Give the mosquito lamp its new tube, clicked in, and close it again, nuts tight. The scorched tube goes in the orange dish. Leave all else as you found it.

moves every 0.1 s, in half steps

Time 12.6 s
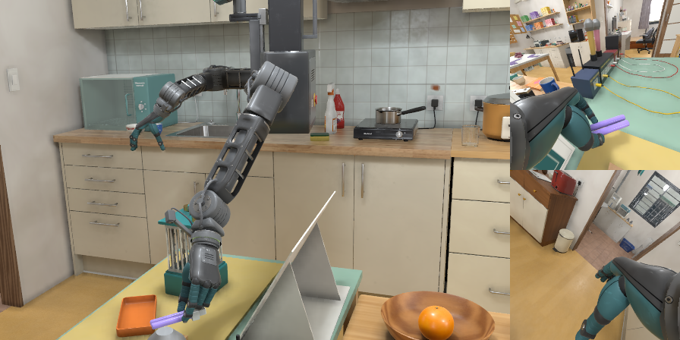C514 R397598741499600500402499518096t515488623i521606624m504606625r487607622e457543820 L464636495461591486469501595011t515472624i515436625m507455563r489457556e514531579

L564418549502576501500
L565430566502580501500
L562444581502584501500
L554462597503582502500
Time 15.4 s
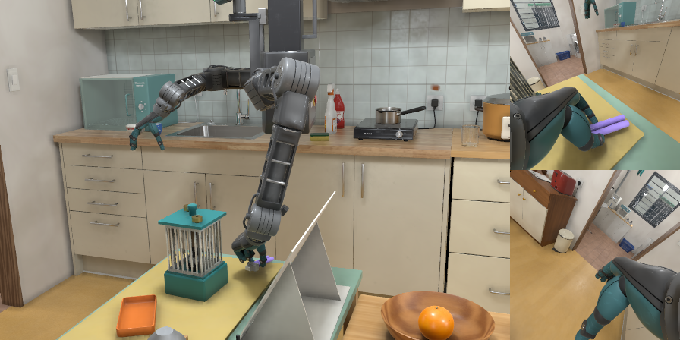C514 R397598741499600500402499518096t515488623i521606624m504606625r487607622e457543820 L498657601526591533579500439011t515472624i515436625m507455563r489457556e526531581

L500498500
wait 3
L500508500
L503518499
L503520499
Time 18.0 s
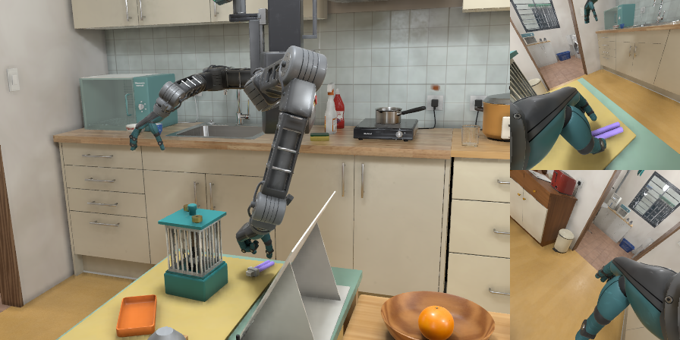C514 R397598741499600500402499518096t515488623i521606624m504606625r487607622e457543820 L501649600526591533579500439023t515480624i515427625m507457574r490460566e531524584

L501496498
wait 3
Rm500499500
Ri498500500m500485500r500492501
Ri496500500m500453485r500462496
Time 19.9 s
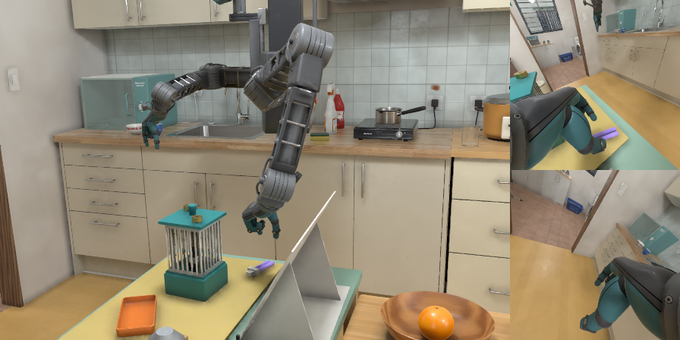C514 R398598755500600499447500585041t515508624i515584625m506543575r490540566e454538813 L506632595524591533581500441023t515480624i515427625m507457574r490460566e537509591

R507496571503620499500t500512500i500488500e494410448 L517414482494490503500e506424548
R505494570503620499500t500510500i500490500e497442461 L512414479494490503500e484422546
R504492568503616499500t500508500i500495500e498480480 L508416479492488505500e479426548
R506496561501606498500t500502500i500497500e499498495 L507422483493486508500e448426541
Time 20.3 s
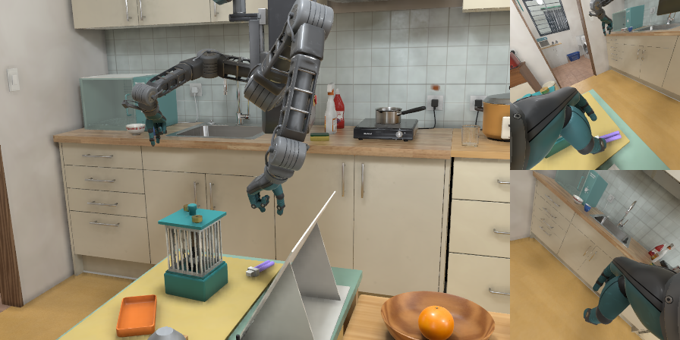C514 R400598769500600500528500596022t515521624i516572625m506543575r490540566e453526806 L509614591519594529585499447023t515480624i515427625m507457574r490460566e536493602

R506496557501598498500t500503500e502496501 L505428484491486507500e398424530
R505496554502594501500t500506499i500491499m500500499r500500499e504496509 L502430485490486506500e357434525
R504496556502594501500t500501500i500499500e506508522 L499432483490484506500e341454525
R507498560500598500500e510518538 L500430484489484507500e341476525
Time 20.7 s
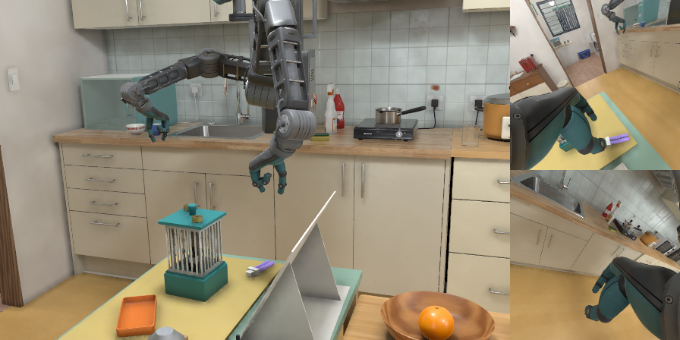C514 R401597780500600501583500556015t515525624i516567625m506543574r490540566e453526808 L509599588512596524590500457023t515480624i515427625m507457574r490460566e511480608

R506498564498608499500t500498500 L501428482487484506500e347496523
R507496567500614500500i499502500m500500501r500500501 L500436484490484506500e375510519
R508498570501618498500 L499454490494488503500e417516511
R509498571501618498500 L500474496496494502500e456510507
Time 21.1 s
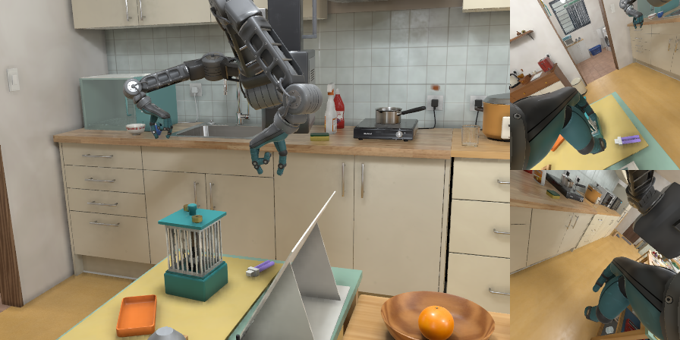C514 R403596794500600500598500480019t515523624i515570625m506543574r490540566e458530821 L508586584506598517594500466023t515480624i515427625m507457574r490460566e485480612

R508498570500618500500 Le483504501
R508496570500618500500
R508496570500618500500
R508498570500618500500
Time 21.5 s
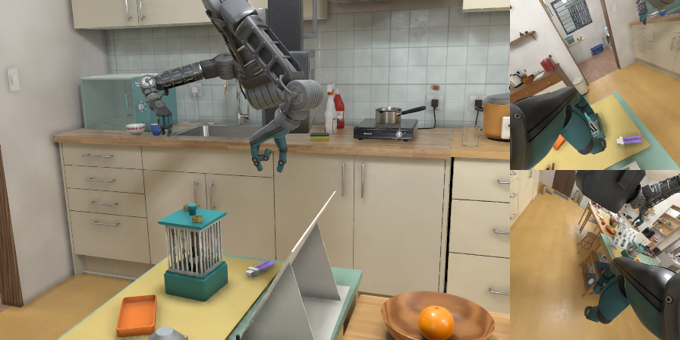C514 R404596808500600500550500413019t515523624i515571625m506543575r490540566e473530840 L509585584505598517594500467023t515480624i515427625m507457574r490460566e483481612

R508498570500618500500
R509498571502618501500
R509496571502618501500
R510498566500614500500e612510550
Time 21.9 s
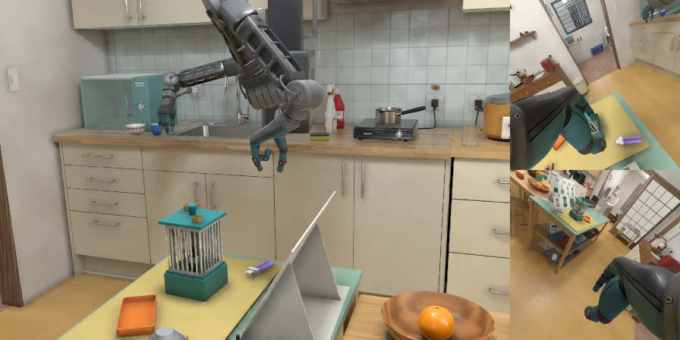C514 R406595823500600501468501405019t515523624i515571625m506543575r490540566e496530855 L509585584505598517594500467023t515480624i515427625m507457574r490460566e483481612

R507498562500610500500e601512537
R506498552502592501500e581512525
R504496537501566503500e552514514
R502498520499538502500e528512507
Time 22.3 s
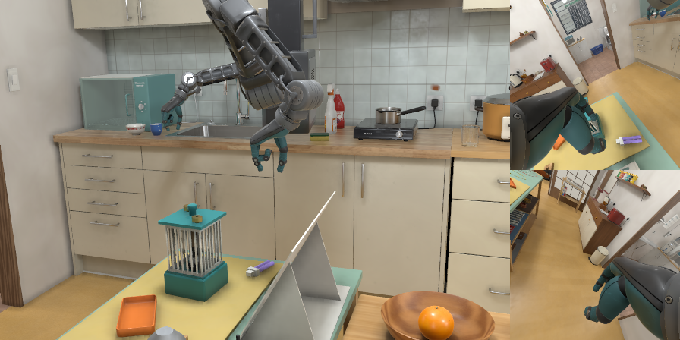C514 R407595833500600500417500444019t515523624i515571625m506543575r490540566e513532861 L509585584506598517594500467023t515480624i515427625m507457574r490460566e483481612

R500500507500516500500e508506502
hold
R500500500500500500500
hold
B500500501
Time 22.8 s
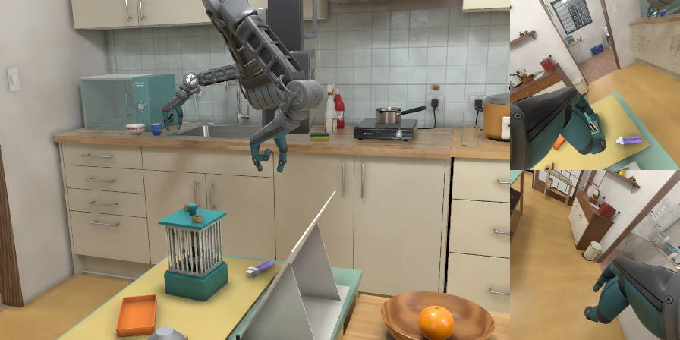C514 R407595834500600500413500451019t515523624i515571625m506543575r490540566e514533861 L509585584506598517594500467023t515480624i515427625m507457574r490460566e483481612

B500500505
B499500512
B499500519
B499500525
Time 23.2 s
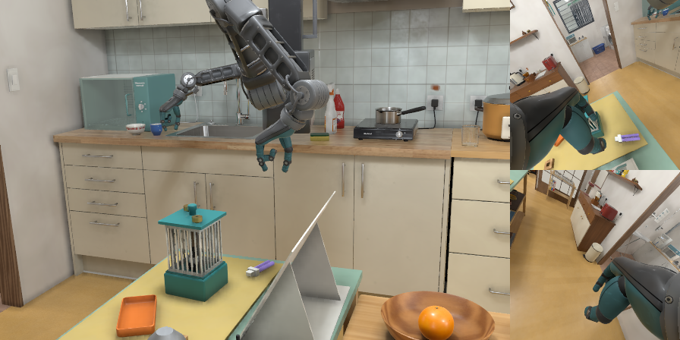C514 R404595831500600500415500448019t515523624i515571625m506543575r490540566e510533861 L513585584505598517595500470023t515480624i515427625m507457574r490460566e487481611

B499501531
B498501537
B498500543
B498500549
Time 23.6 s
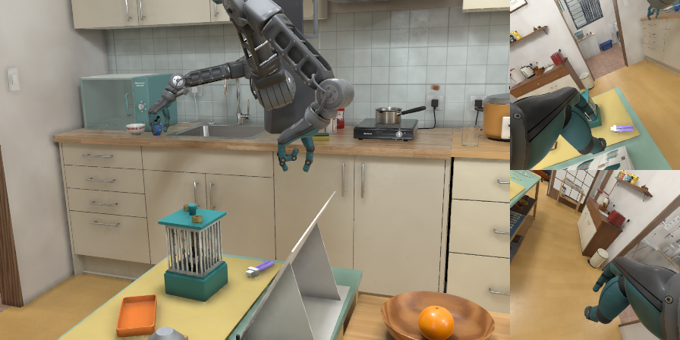C514 R394595817500600500420500439019t515523624i515571625m506543575r490540566e496533858 L528585582503598517598500480023t515480624i515427625m507457574r490460566e498481607

R499500502 L500500500 B498501554
B497501559
B497501564
B497502569
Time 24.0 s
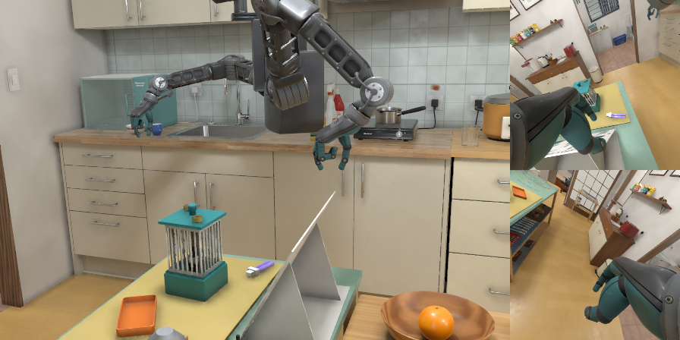C514 R380595793500600500432500427019t515523624i515571625m506543575r490540566e474533850 L551585584500598518600500496023t515480624i515427625m507457574r490460566e519481603

B497502572
B496502576
B496503579
B496503583
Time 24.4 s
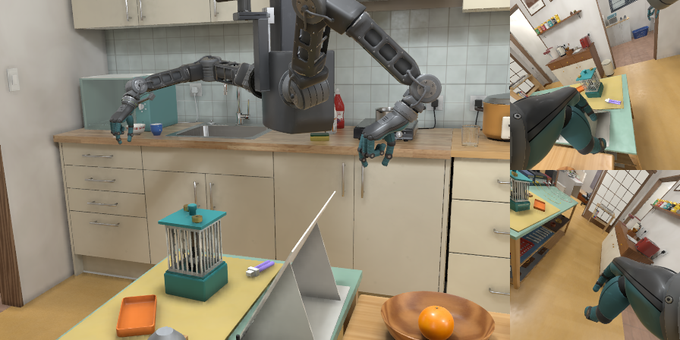C514 R369595758500600500449500414019t515523624i515571625m506543575r490540566e449533834 L581585591496598517598500518023t515480624i515427625m507457574r490460566e545481603

B496503585
B496504587
B496504588
B496504589
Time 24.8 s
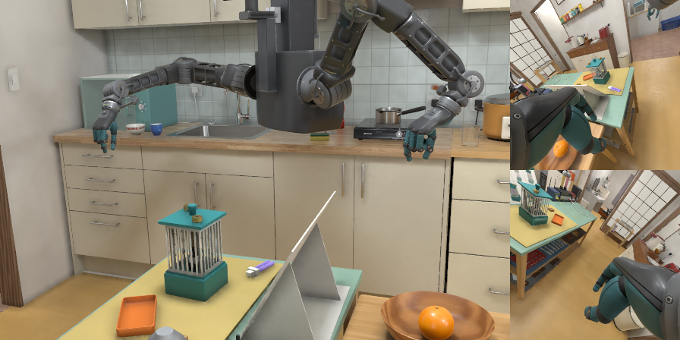C514 R366595716500600500472500404019t515523624i515571625m506543575r490540566e425533810 L613585606492598516591501542023t515480624i515427625m507457574r490460566e575481609

B497505590
B497505590
B497505590
B498505589
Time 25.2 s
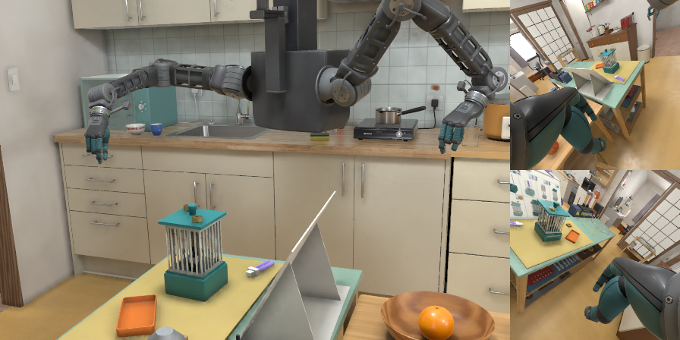C514 R375595672500600500498500400019t515523624i515571625m506543575r490540566e407533778 L641585629488598513577501564023t515480624i515427625m507457574r490460566e604481622

B498505588
B498505586
B499505584
B500505581
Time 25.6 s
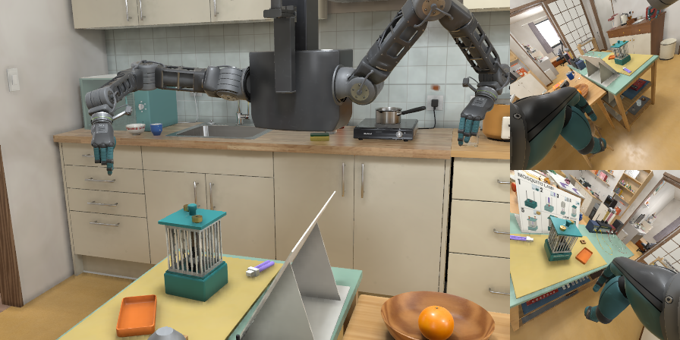C514 R392595633500600500522500403019t515523624i515571625m506543575r490540566e398533743 L661585658485598510559501581023t515480624i515427625m507457574r490460566e627481641

B499505578
B499504574
B500504571
B501503566
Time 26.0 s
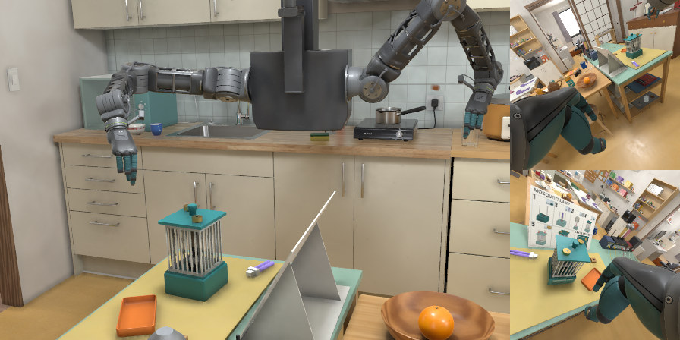C514 R415595603500600500543500410019t515523624i515571625m506543575r490540566e397533711 L673585685484598507540501592023t515480624i515427625m507457574r490460566e642481662

B500503562
B500503557
B501503552
B501502546
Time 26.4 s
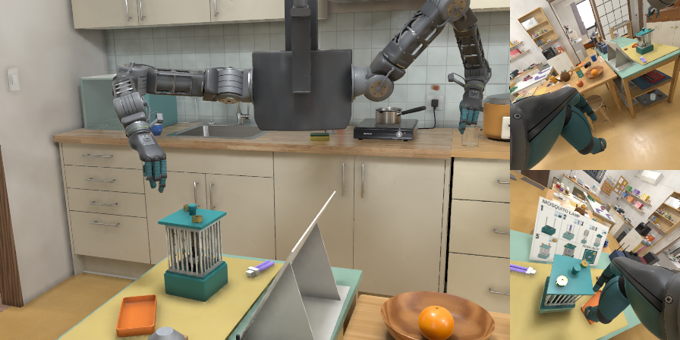C514 R437595583500600500557500418019t515523624i515571625m506543575r490540566e400533687 L677585707483598504524500597023t515480624i515427625m507457574r490460566e651481679

B500502540
B500501534
B501501528
B501501522
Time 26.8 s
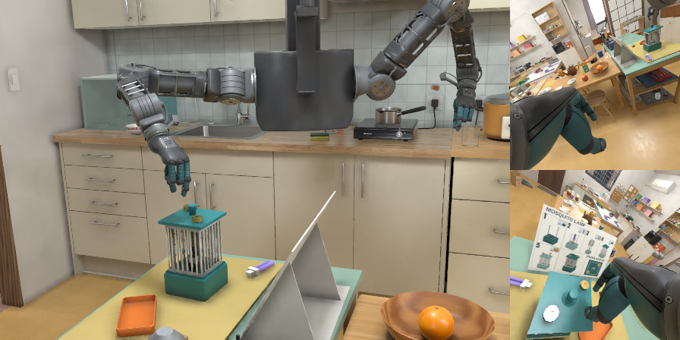C514 R451595573500600500565500424019t515523624i515571625m506543575r490540566e404533673 L677585721482598502514500599023t515480624i515427625m507457574r490460566e654481690

B500501516
B500500509
hold
hold
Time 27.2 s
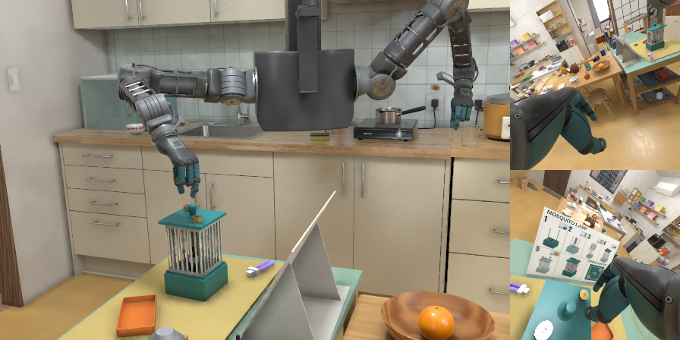C514 R456595570500600500568500426019t515523624i515571625m506543575r490540566e406533668 L677585725482598502511500599023t515480624i515427625m507457574r490460566e655481694

hold
hold
hold
hold
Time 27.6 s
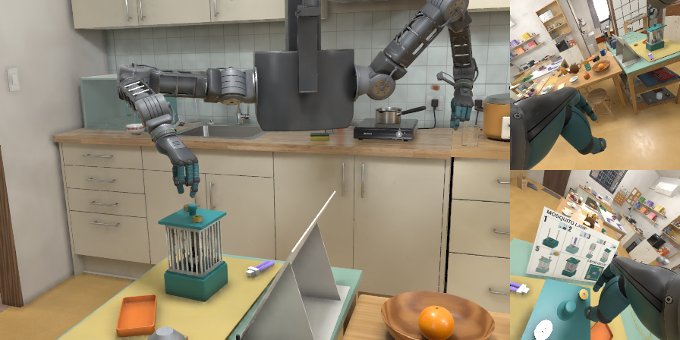C514 R456595570500600500568500426019t515523624i515571625m506543575r490540566e406533668 L677585725482598502511500599023t515480624i515427625m507457574r490460566e655481693

B500500507
B500500519
B500500527
B500500521
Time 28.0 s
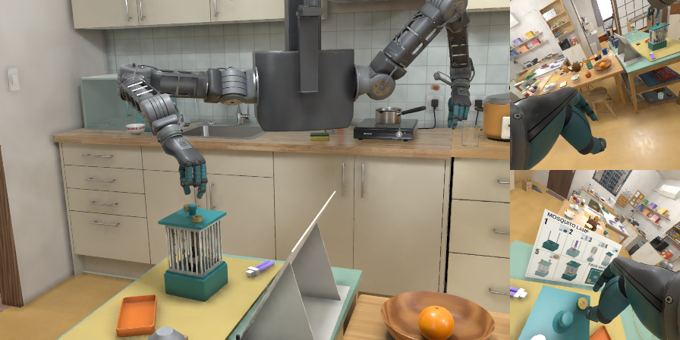C514 R462595567500600500571500429019t515523624i515571625m506543575r490540566e408533663 L677585731482598501507500600023t515480624i515427625m507457574r490460566e656481698

hold
hold
hold
hold
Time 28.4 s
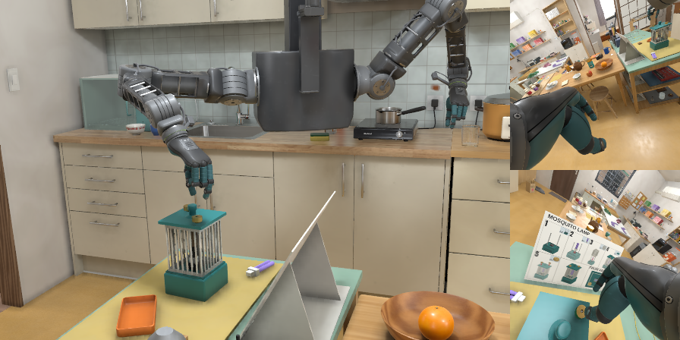C514 R464595565500600500572500430019t515523624i515571625m506543575r490540566e409533661 L676585733482598501505500600023t515480624i515427625m507457574r490460566e656481700

hold
R493522500
R487542499
R484552500
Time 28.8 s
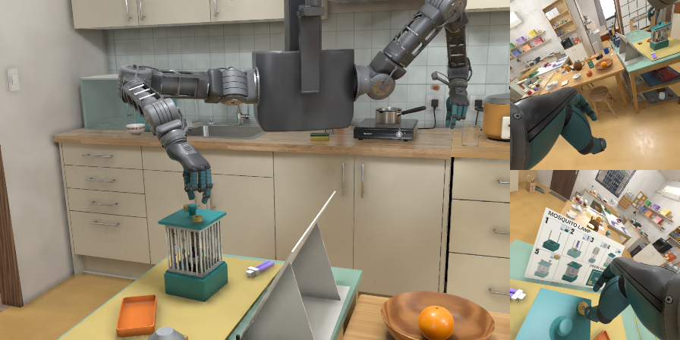C514 R463599565500600500572500430019t515523624i515571625m506543575r490540566e408534661 L676585733482598501506500600023t515480624i515427625m507457574r490460566e656481700

R488548500
R494540499
R498532499
R500522500
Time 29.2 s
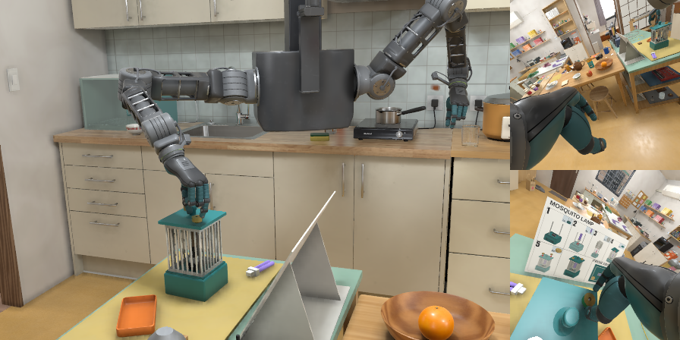C514 R461607565500600500572500430019t515523624i515571625m506543575r490540566e409536659 L676585733482598501505500600023t515480624i515427625m507457574r490460566e656481700

R500514500
hold
hold
hold
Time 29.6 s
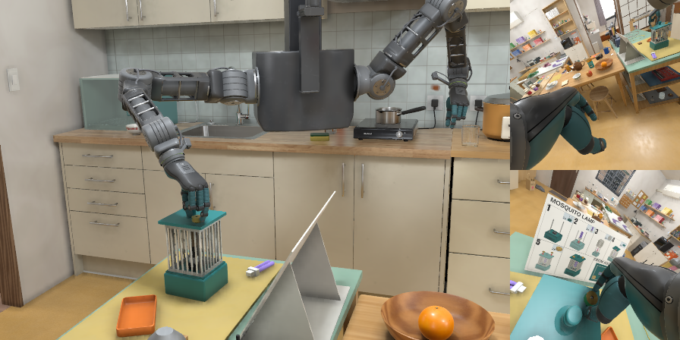C514 R461609565500600500572500430019t515523624i515571625m506543575r490540566e409537659 L676585733482598501505500600023t515480624i515427625m507457574r490460566e656481700

R503506502t500505500i500495500
R505510503
R502510504i500495500
Rt500504500i500495500
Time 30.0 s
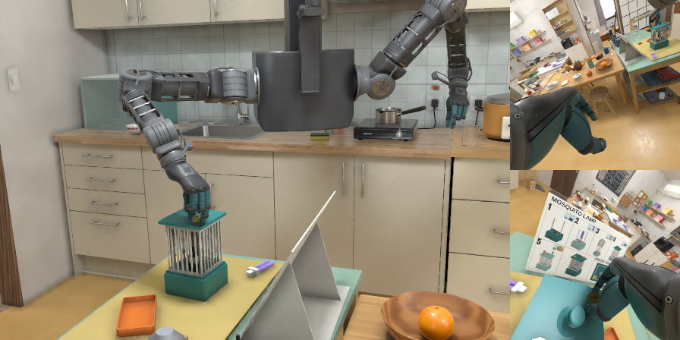C514 R462611566500600500572500430012t515528624i515567626m506543575r490540566e409537659 L676585733482598501505500600023t515480624i515427625m507457574r490460566e656481700

R500500500i500495500
R500502500502496501500t500499500i500498500
R500502500502468501500t500504499i501494498m500500499r500500499
R500502500500440500500t501510498i502490497m500500497r500500497
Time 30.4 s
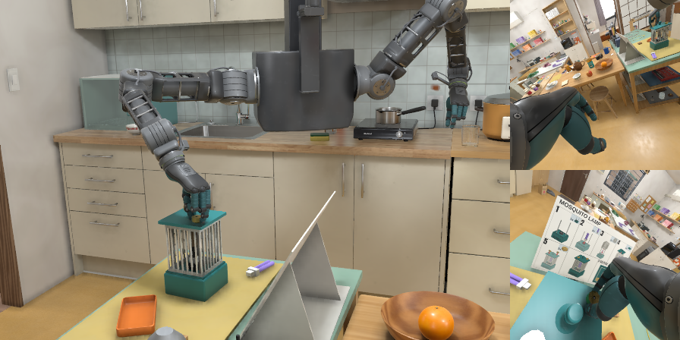C514 R462611565500600500581500441011t516528624i515565626m506543574r490540566e410537658 L676585733482598501505500600023t515480624i515427625m507457574r490460566e656481700

R502502501500420500500t501512497i502487496
R502502501500404500500m500500497r500500497
R503500499500390500500t500512497i502486496m500500497r500500497
R503500499501384498500m500500497r500500497
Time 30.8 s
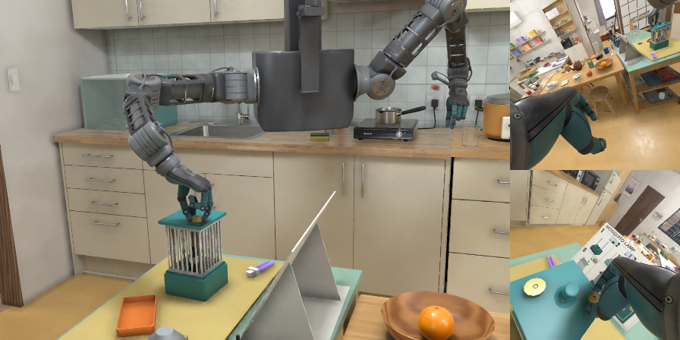C514 R462611565499600500600501507010t516529624i515564625m506543570r490540562e418540646 L676585733482598501506500600023t515480624i515427625m507457574r490460566e656481700

R504500500501384498500m500500497r500500497
R505500499500384500500e597506415
R505500499499384502500i502488496m500500497r500501497
R504500500499382502500
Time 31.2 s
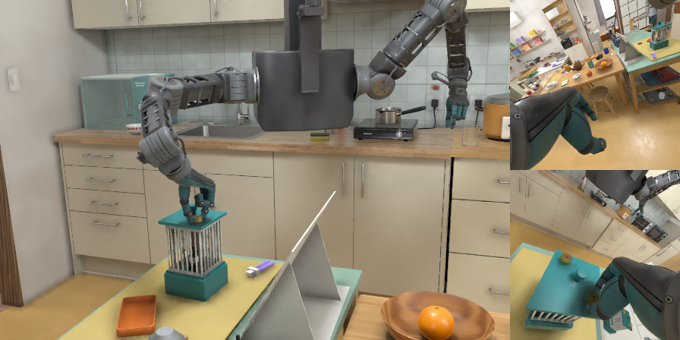C514 R462611565500600499563500578010t517528625i515563625m507544567r490541558e436542629 L676585733482598501506500600023t515480624i515427625m507457574r490460566e656481700

R504502500500382500500t499513496i502489497m500500497r500501498
R504500500501382503500
R504500500501384503500m500501498r500501499
R504500500499384502500
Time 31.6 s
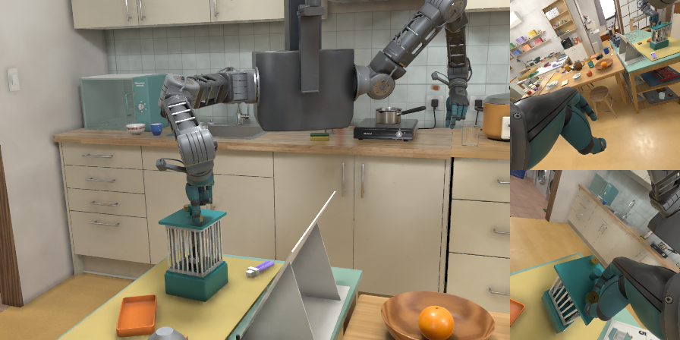C514 R462610565501600500485500599010t517528624i516563625m507544564r490542557e447541623 L676585732482598501506500600023t515480624i515427625m507457574r490460566e656481700

R503500502499382502500e499462502
R502500504499382502500
R501500503499382502500
R501502503500384500500
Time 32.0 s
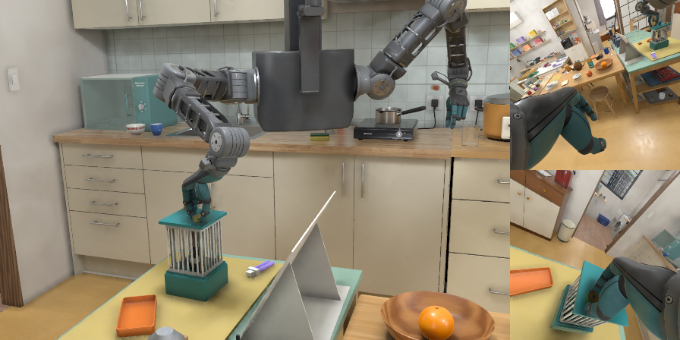C514 R462610566500600500417500556010t517529624i516564625m507545564r490542557e445534624 L676585732482598501505500600023t515480624i515427625m507457574r490460566e656481700

R501502503500384500500
R501500503498382499500
R501502503498382499500
R500502504498382499500e418502563
